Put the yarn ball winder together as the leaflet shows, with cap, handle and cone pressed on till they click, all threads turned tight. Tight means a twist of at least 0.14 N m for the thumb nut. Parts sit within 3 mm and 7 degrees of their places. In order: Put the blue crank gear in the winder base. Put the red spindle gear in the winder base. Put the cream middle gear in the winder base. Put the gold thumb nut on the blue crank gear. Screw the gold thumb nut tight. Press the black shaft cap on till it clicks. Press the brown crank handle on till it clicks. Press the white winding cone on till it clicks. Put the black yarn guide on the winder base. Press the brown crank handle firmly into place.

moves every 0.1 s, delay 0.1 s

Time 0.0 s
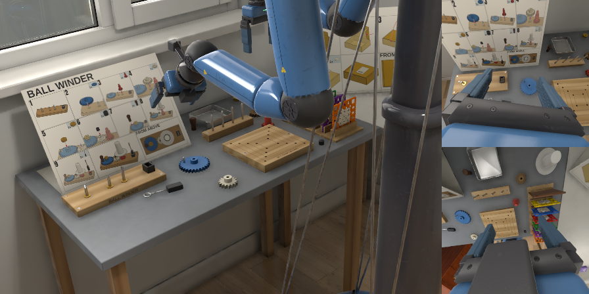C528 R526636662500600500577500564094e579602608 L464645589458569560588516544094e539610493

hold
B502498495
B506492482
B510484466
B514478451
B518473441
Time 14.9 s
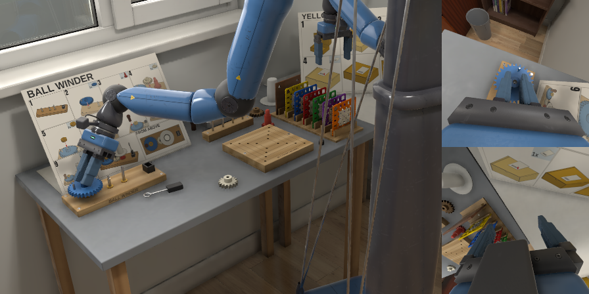C528 R587662697500600500594500533094e618628628 L404685559457577452425500567020e506634563

L501499500
L501501500
L500503500
L500504500
L500503500
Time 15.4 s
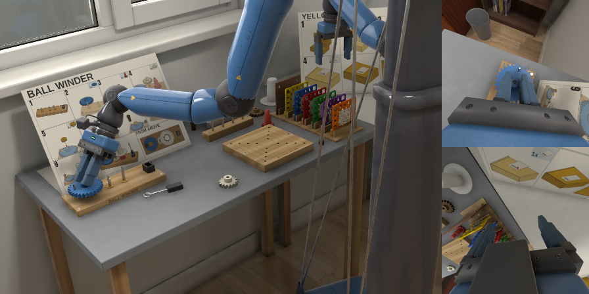C528 R587662697500600500594500533094e618628628 L404685559457576452425500566020e506634563

L501503500
L501503500
L500503499
L500503499
L501503500
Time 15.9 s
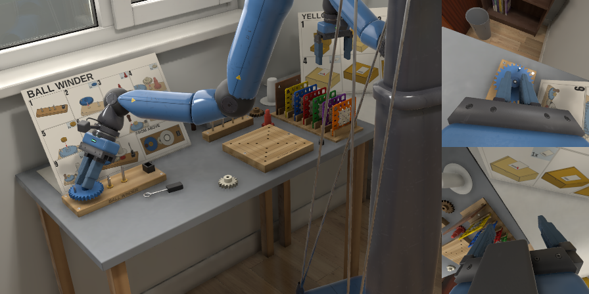C528 R587662697500600500594500533094e618628628 L404687559457576452425500567020e505634563

L501503500
L500503500
L500503499
L501503499
L501503500
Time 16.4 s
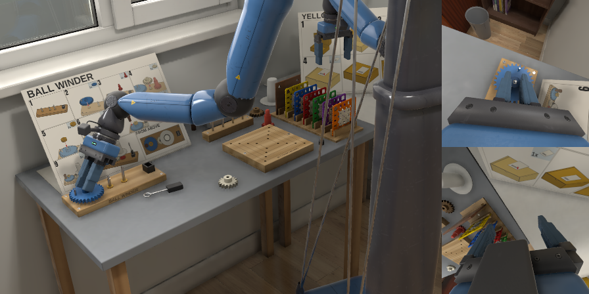C528 R587662697500600500594500533094e618628628 L404689559457576452425500567020e505634563

L501503500
L501503500
hold
hold
L501504500
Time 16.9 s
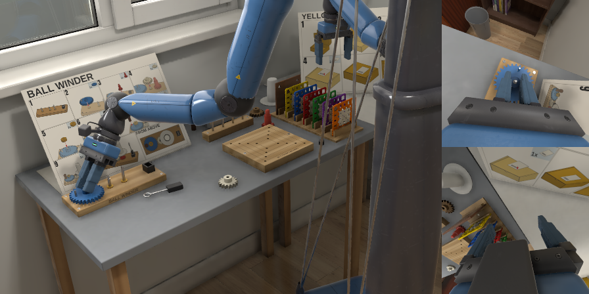C528 R587662697500600500594500533094e618628628 L404690559457576452425499566020e505634563

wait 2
L502504499
L501504499
L500504499
hold
L500503500
hold
L500504501
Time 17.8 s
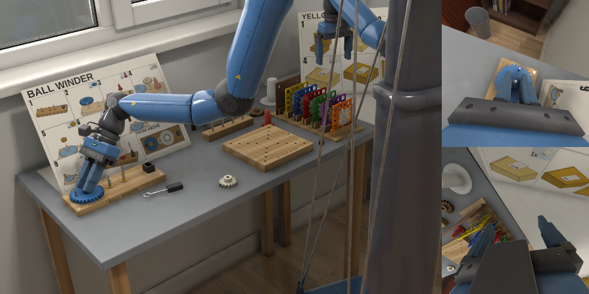C528 R588662697500600500594500533094e618628628 L404690559457576452425499566020e505634563

L501504501
L501503501
L502503501
hold
L503504500
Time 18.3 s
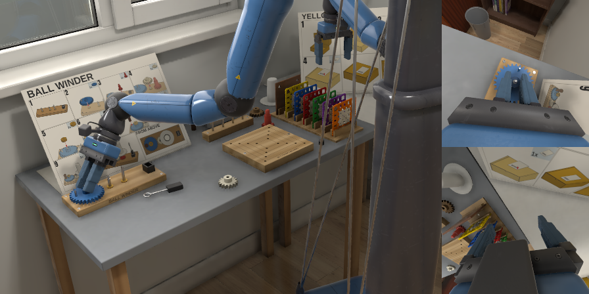C528 R587662697500600500594500533094e618628628 L404690559457576452425499566020e505634563

hold
L503504499
L503504498
hold
L503504497
L502504497
L501504496
hold
L500504497
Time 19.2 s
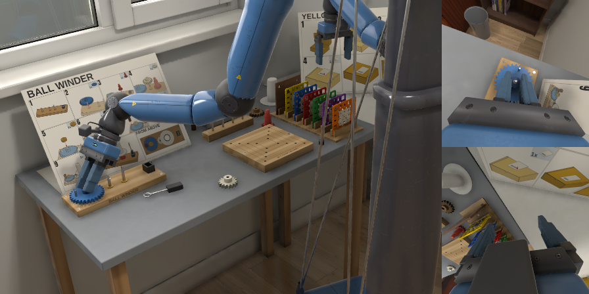C528 R588662697500600500594500533094e618628628 L404690559456576452426499567020e505634563

hold
L499504497
L499504498
hold
L498504499
L499504499
L500504500
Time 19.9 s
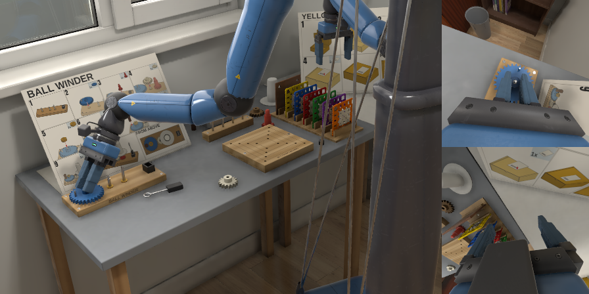C528 R588662697500600500594500533094e618628628 L404690559457576452425500566020e505633563

hold
L500504501
L501503501
L502503501501500499500
L503504500
hold
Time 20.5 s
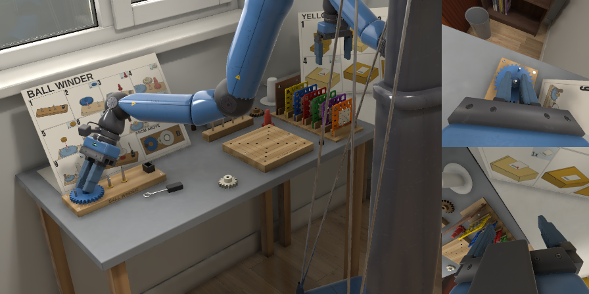C528 R587662697500600500594500533094e618628628 L404690559457576452425500566020e505634563

L503504500
L504503499
L504504498
hold
L504504497
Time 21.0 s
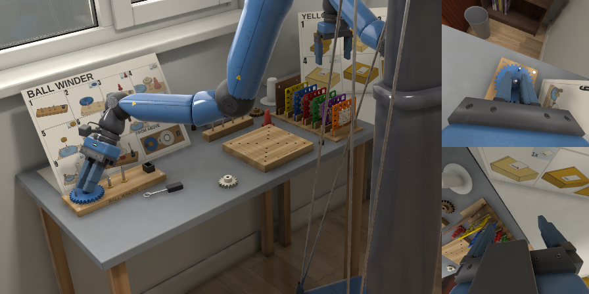C528 R587662697500600500594500533094e618628628 L404690559456576452425499567020e505634563

L503504497
L503504496
hold
L502504496
L501505496
L501504497
hold
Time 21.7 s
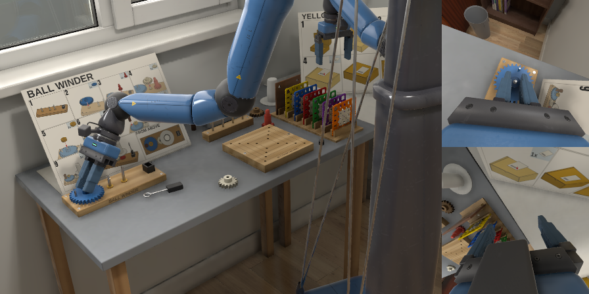C528 R588662698500600500594500533094e618628628 L404690559456577453426499567020e505634563

L502504497
L502505497
L501504497
hold
L502504497500501499500
hold
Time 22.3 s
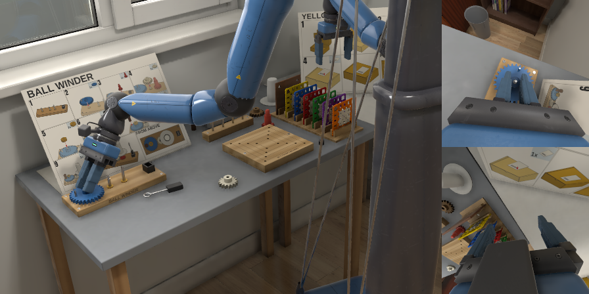C528 R587662697500600500594500533094e618628628 L404690559456577453426499567020e505634563

L501505497500499499500
L502504497500496499500
hold
L502504497500500499500
L502505498500503499500
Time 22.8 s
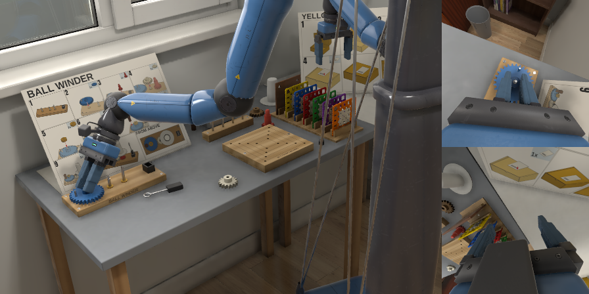C528 R587662697500600500594500533094e618628628 L404690559457576452424499565020e505634563

L501504497
L502504497500500499500
L502504497500497499500
L502504497500496499500
L501504498500499499500
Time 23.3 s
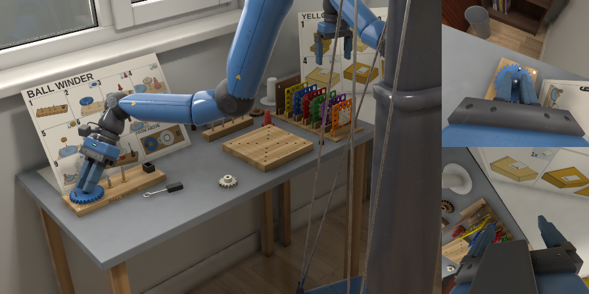C528 R587662697500600500594500533094e618628628 L404690559457576452425499566020e505634563

L501504498500502499500
L501504498500503499500
L501504498500501499500
L502504499500498499500
L502504499500496499500
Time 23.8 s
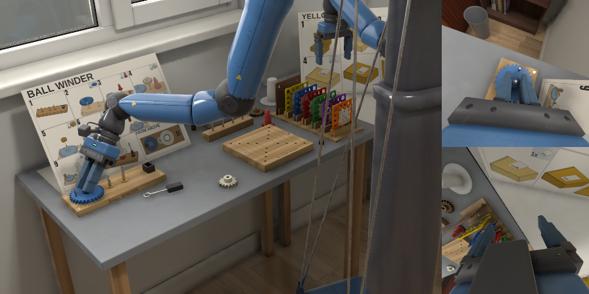C528 R587662697500600500594500533094e618628628 L404690559456576453426499567020e505634563

L502505498500498499500
L502504499500502499500
L502504499500504499500
L503504499500502499500
L503504498500498499500
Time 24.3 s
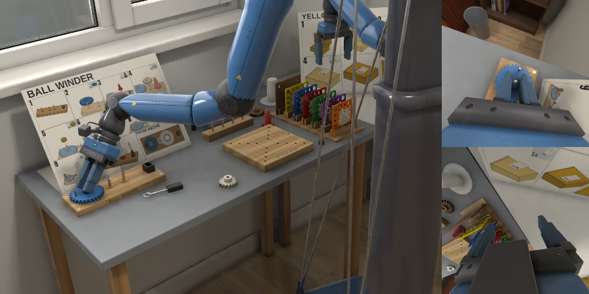C528 R587662697500600500594500533094e618628628 L404690559456576453427499568020e505634563

L503504498500496499500
hold
L503504497500501499500
L502504497500503499500
L501504498
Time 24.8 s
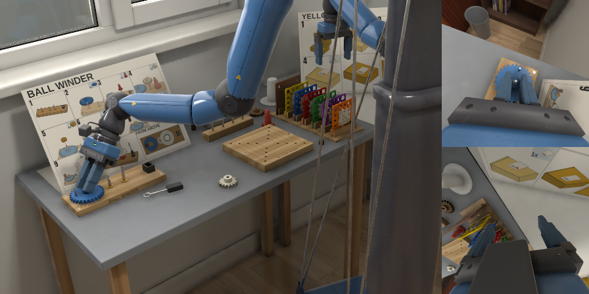C528 R587662697500600500594500533094e618628628 L404690559456576453426499567020e505634563

L502504497500499499500
L501504497500496499500
hold
L500504498500500499500
L500504499500503499500
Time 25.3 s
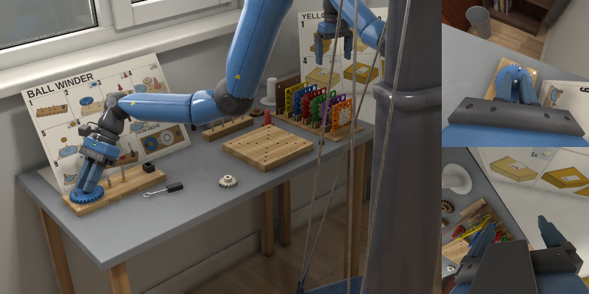C528 R587662697500600500594500533094e618628628 L404690559457576452424499565020e505634563

L501504499500503499500
L501504499500500499500
L501504500500497499500
L502504500500496499500
L502504500500499499500
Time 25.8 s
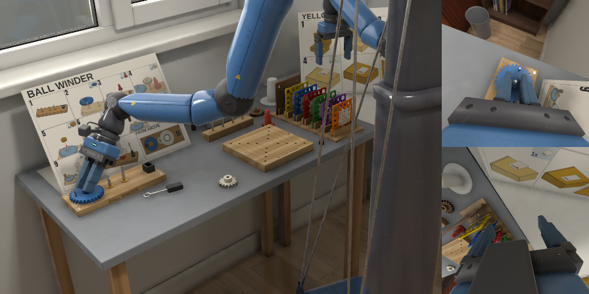C528 R587662697500600500594500533094e618628628 L404690559457576451424499565020e505634563

L502504500500503499500
L503504500500504499500
L503504499500501499500
L503504499500498498500
L504504498500496498500
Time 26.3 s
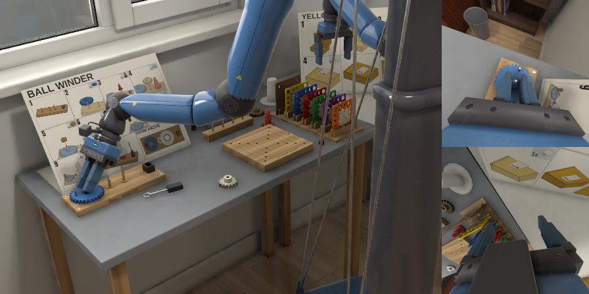C528 R587662697500600500594500533094e618628628 L404690559456576452426499567020e506634563

L504504498
L504504497500501499500
L503504497500504499500
L503504497500502498500
L503504496500498498500
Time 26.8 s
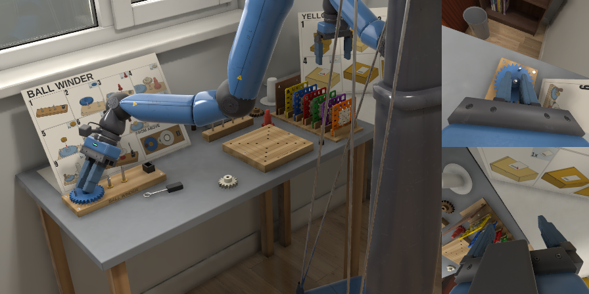C528 R587662697500600500594500533094e618628628 L404690559455576453427499568020e506634563

L503504495500496499500
L502505495
L501505496499500498500
L501504496500502498500
L500504496500502499500
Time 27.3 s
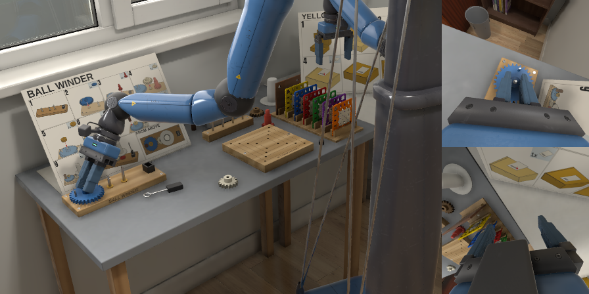C528 R588662698500600500594500533094e618628628 L404690559457576452425499567020e505634563

L500504496499499499500
L499505496499497499500
L499504497500497499500
hold
L499504498500502500500
